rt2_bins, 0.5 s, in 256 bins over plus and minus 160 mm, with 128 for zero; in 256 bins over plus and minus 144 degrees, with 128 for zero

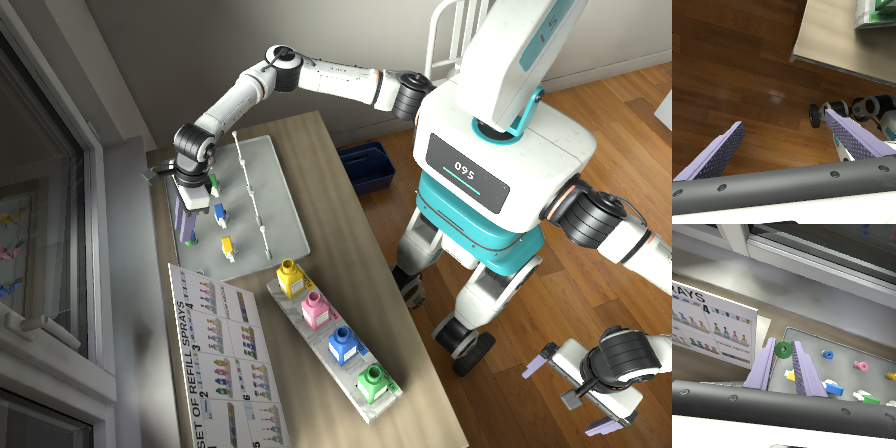R 641 -386 287, 37 -8 -93, -21 -98 0, 27. L 300 410 253, 0 0 -100, 0 -100 0, 128. Base. Camera 743 298 1168, -36 -43 -83, -75 66 -2

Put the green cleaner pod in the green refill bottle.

0 104 220 127 128 128 135 255 128 128 128 128 128 128 0 128 128 128
